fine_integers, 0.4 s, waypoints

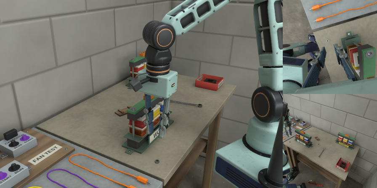R 213 305 120, 1 -1 -100, 92 40 1, 30. Base. Camera -319 717 530, 76 -51 -40, -56 -83 0
21288,30536,11990,17085,26176,-15,2964,0,0,0

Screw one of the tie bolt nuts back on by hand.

20289,30486,5790,17007,26155,-85,2963,-13,0,0
